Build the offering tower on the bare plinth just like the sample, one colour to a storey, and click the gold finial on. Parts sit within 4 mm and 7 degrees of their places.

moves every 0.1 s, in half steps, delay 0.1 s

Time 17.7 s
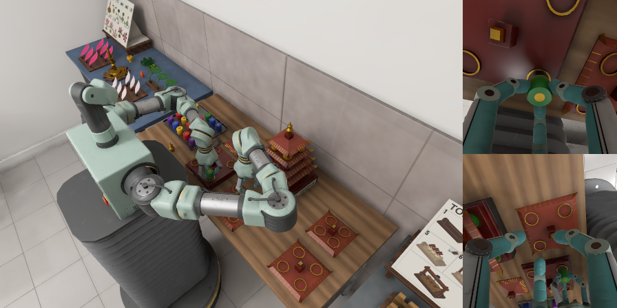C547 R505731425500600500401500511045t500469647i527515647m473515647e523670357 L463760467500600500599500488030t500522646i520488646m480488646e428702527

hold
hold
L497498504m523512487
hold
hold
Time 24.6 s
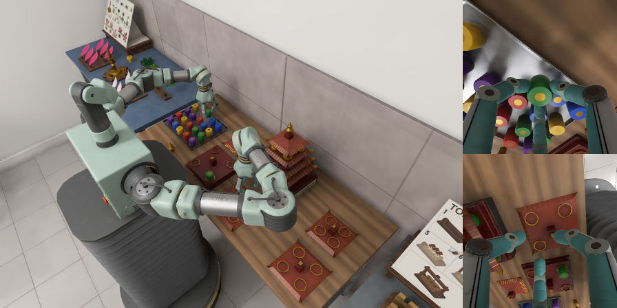C547 R505731426500600500401500511045t500469647i527515647m473515647e523670357 L456759573501600500596499527030t500523646i520489646m481489646e389689551

L540478383
L541492378
L541500378
L540502376e553520481
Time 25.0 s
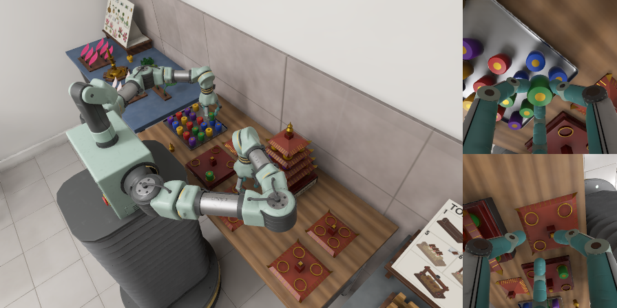C547 R505731425500600500401500511045t500469647i527515647m473515647e523670357 L463755554500600501596499527030t500523646i520489646m481489646e393689550

L541502378e556522477
L542504375
L543502377
L541502378
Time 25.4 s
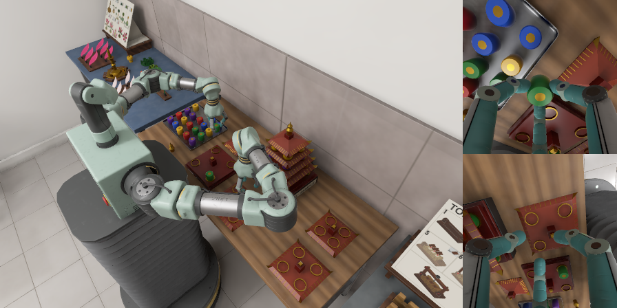C547 R505731425500600500401500511045t500469647i527515647m473515647e523670357 L471756532500600500596499527030t500523646i520489646m481489646e403693546

L540502379
L540504379
L541504378
L540504379
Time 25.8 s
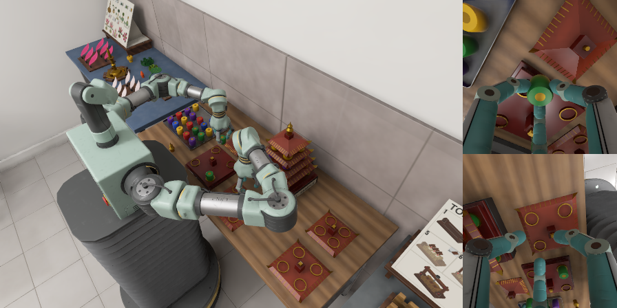C547 R505731425500600500401500511045t500469647i527515647m473515647e523670357 L479757511500600500596500527030t500523646i520489646m481489646e416695538

L539506386
L534508398t500483492m520513488e564522441
L525512423
L516514449
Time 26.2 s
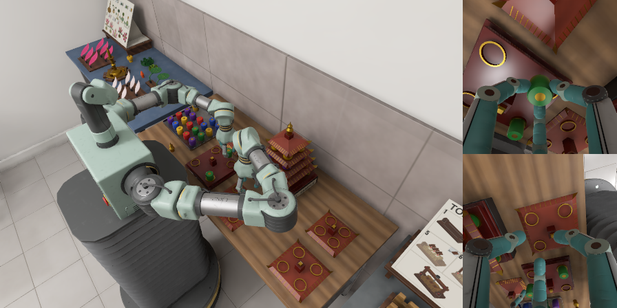C547 R506731425500600500401500511045t500469647i527515647m473515647e523670357 L486758491500600500596500526030t500523646i520489646m480489646e428698528

L506510477
L500504491
hold
hold
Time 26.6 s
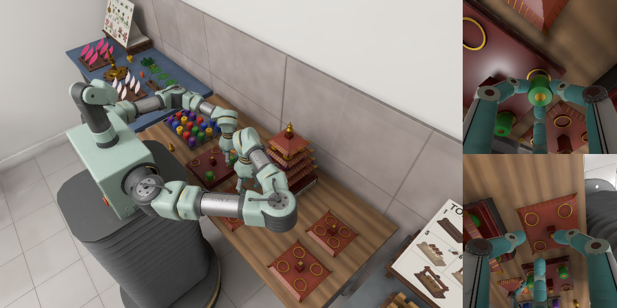C547 R505731425500600500401500511045t500469647i527515647m473515647e523670357 L488760486500600500596500527030t500523646i520489646m480489646e429700526

hold
L496504500
L494512501
L494518501
L496516500
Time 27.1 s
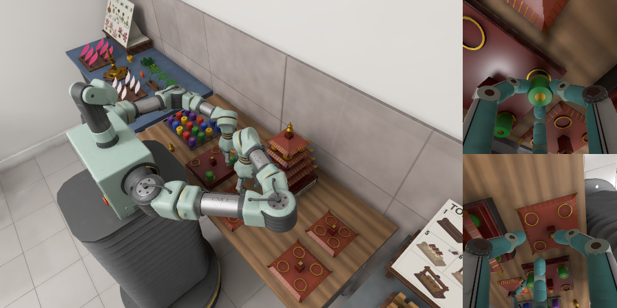C547 R506731425500600500401500511045t500469647i527515647m473515647e523670357 L487762486500600500596500527030t500523646i520489646m480489646e429701526

L497514499
L497512499
L498508501
hold
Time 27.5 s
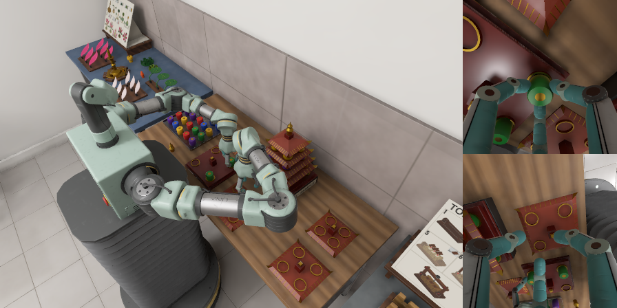C547 R506731425500600500401500511045t500469647i527515647m473515647e523670357 L487765486500600500596500527030t500523646i520489646m480489646e429703526

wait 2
Lt500491496i489507495m511507495
L496496500t500499500i499500500m501500500
Lt500502500i501499500m499499500
L496492500t500503500i502499500m498499500
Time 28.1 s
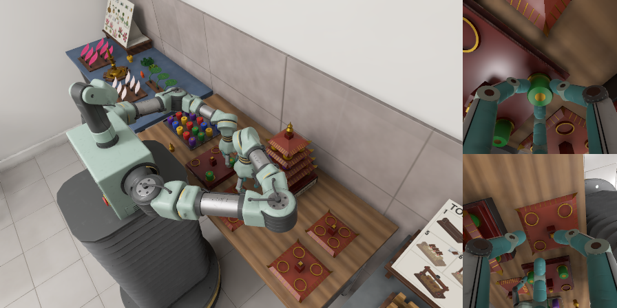C547 R506731425500600500401500511045t500469647i527515647m473515647e523670357 L487765486500600500596500527032t500524646i521488646m479488646e429702526

L497478499i502499500m498499500
L494460506
L479452525500490500500
L460454549500480500500t500501500i502499500m498499500
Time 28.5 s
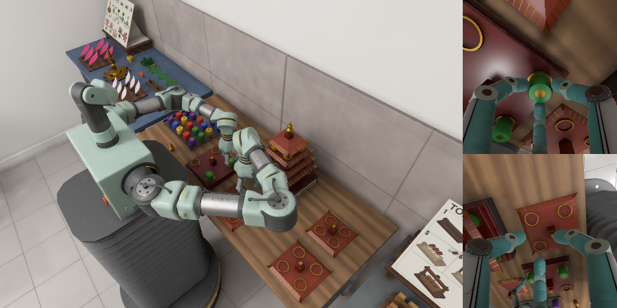C547 R506731425500600500401500511045t500469647i527515647m473515647e523670357 L487761487500600500596500527037t500527646i523487646m477487646e428699528

L444470569500468500500t500502500
L438482579500460500500i502499500
L435496582500456500500
L435500582500456500500m499499500e421516547
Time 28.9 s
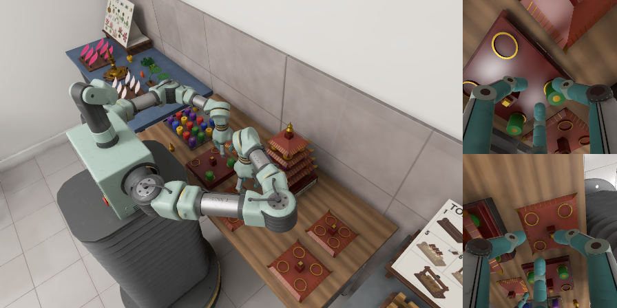C547 R505731425500600500401500511045t500469647i527515647m473515647e523670357 L476756500501600500587499548041t500529646i525486646m476486646e416698538

L434504581500458500500
L434504581500458500500
L435504582500456500500
L437502581500456500500
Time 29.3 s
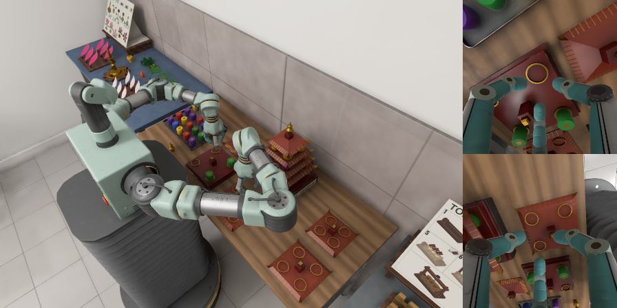C547 R505731425500600500401500511045t500469647i527515647m473515647e523670357 L466757513501600500574499567041t500529646i525486646m475485646e401700545

L435504582500456500500
L436504580500458500500
L438508579500458500500
L441510572500462500500
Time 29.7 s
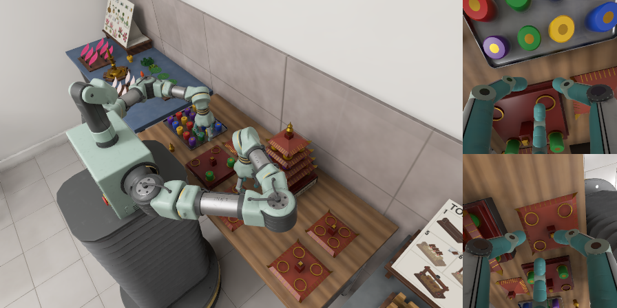C547 R505731425500600500401500511045t500469647i527515647m473515647e523670357 L455758527501600500553499584042t500529646i525486646m475485646e386701550

L452512559500468500500
L467514540500476500500
L484510520
hold
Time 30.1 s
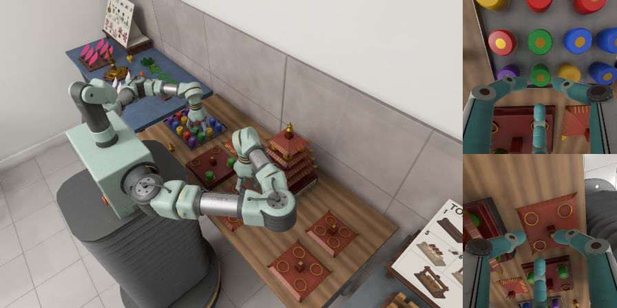C547 R505731426500600500401500511045t500469647i527515647m473515647e523670357 L447761538501600500536500593042t500529646i525486646m475485646e378702551

hold
hold
hold
hold
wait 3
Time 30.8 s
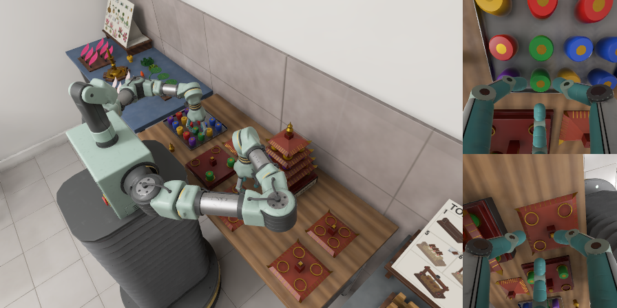C547 R505731425500600500401500511045t500469647i527515647m473515647e523670357 L447761538501600500536499593042t500529646i525486646m475485646e378702551

L501516497501500502500
L501534497
L501546497499500503500
L500542500t500497500i497502500m503502500
L499528498t500490500i490505500m509506500
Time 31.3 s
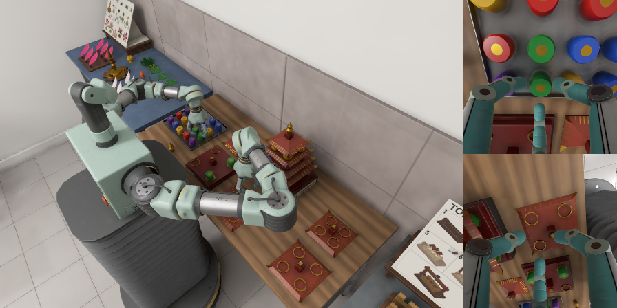C547 R505731425500600500401500511045t500469647i527515647m473515647e523670357 L448768538499600500536500593041t500528646i525486646m475485646e379706550

Lm509506500
L497502499t500499500i497502499m503502499
Lt500494496i489507493m510506494
Lt500486493i481512488m519511489
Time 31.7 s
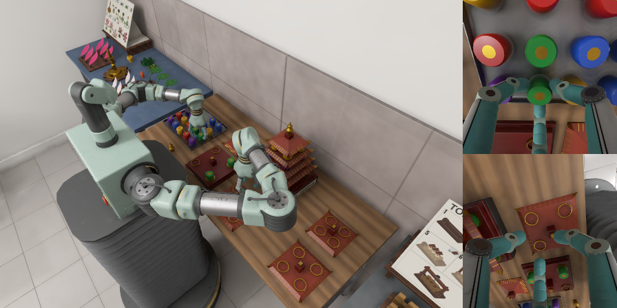C547 R505731425500600500401500511045t500469647i527515647m473515647e523670357 L448770538499600500536500593033t500524647i521488647m479488647e379707549

Lt500482492i478513487m522512487
Lt500483492i479512488
L499496498
L499480498
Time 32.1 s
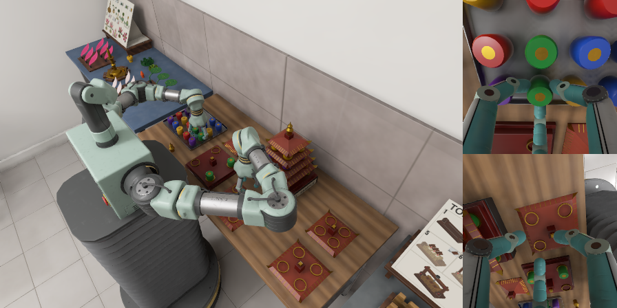C547 R505731425500600500401500511045t500469647i527515647m473515647e523670357 L448770538499600500536500593030t500523645i520489646m480489645e379707549

L498462496
L498440483
L495432462
L494442429
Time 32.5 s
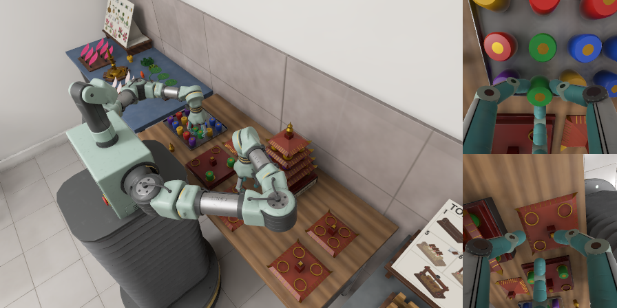C547 R505731426500600500401500511045t500469647i527515647m473515647e523670357 L447760534500600500536500593030t500523645i520489646m480489645e379703551

L489462404
L489482386
L489492381
L488498380
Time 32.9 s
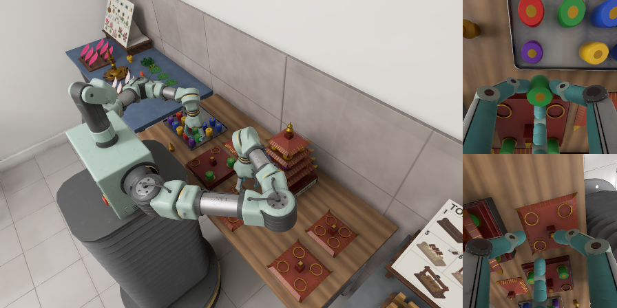C547 R505731425500600500401500511045t500469647i527515647m473515647e523670357 L446757514500600500536500593030t500523645i520489646m480489645e384703549

L488500380e559534475
L488504388e562532471
L488506402e559518475
L491510428e546508480
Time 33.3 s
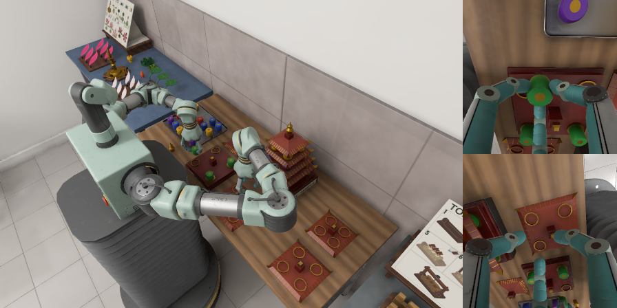C547 R505731425500600500401500511045t500469647i527515647m473515647e523670357 L444758497500600500536500593030t500523645i520489646m480489645e395708545

L492512452
L497510477
L497504490
hold
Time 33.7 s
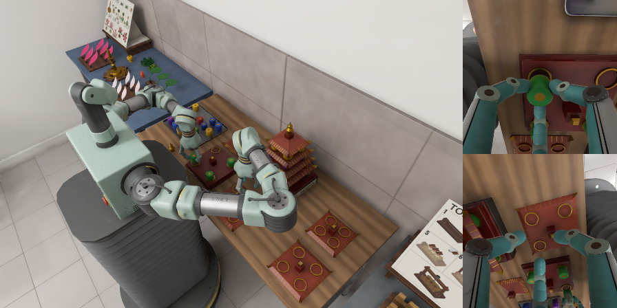C547 R505731425500600500401500511045t500469647i527515647m473515647e523670357 L444760491499600500536500593030t500523645i520489646m480489645e399709543

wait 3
L498498501
L497500504
hold
hold
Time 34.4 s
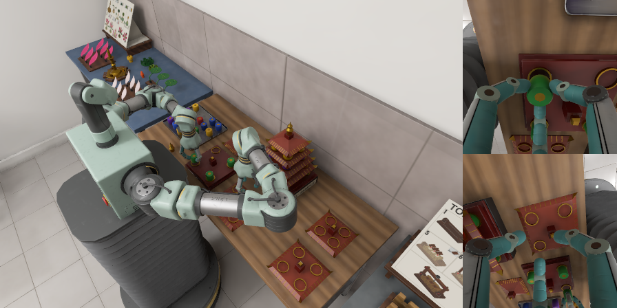C547 R505731425500600500401500511045t500469647i527515647m473515647e523670357 L444760491499600500536500593030t500523645i520489646m480489645e398709543

hold
L497506499
L496514497
L496518500
L497518499
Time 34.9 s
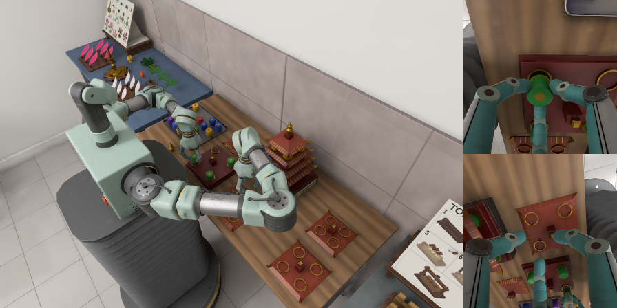C547 R505731425500600500401500511045t500469647i527515647m473515647e523670357 L444762491499600500536500593030t500523645i520489646m480489645e398711543

L498516501
L497514499e500500500
Le499496503
hold
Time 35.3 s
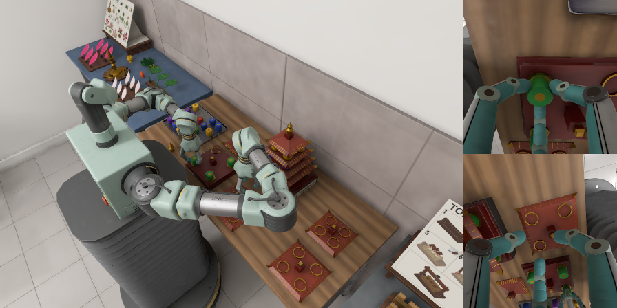C547 R505731425500600500401500511045t500469647i527515647m473515647e523670357 L444765491499600500536500593030t500523645i520489645m480489645e397711543

L497500499
Li480513488m521511489
hold
Lt500488495i484510492m516508492
Lt500496499i494504498m506503498
L497498499t500501500i500499500m499500500
Lt500502500i502499500m498499500
L497494499t500502500i502499500m498499500
L498478501
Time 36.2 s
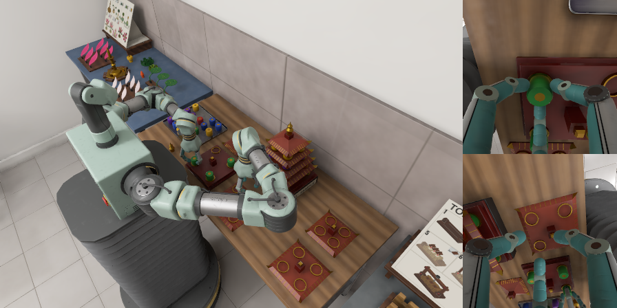C547 R505731425500600500401500511045t500469647i527515647m473515647e523670357 L444765491499600500536500593035t500525646i522487646m478487646e397711543

L497458506
L496450539
L492456574500502500500i501499500m499499500
L490472609500504500500t500502500i502499500m498499500
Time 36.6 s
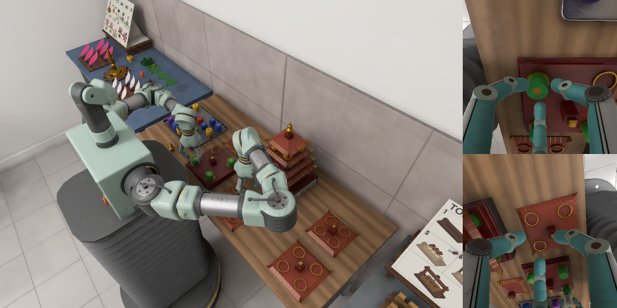C547 R506731425500600500401500511045t500469647i527515647m473515647e523670357 L443758497499600500536500593036t500526646i523487646m477487646e394705546

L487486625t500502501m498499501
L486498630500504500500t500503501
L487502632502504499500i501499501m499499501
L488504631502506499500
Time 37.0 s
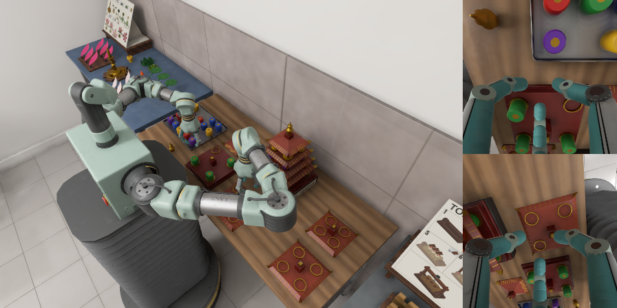C547 R505731426500600500401500511045t500469647i527515647m473515647e523670357 L441757519499600500539500592041t500528647i524486646m475486647e379699551

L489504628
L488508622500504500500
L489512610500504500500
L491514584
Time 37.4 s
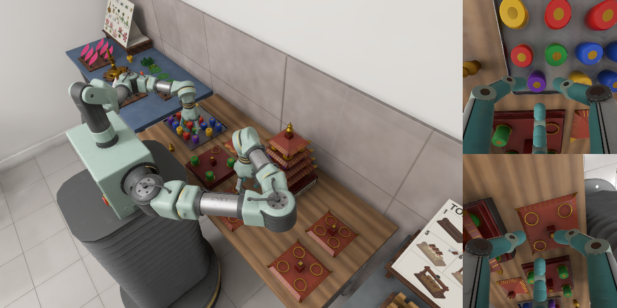C547 R505731425500600500401500511045t500469647i527515647m473515647e523670357 L440759541499600499541501591042t500529647i525485647m475486647e370696553

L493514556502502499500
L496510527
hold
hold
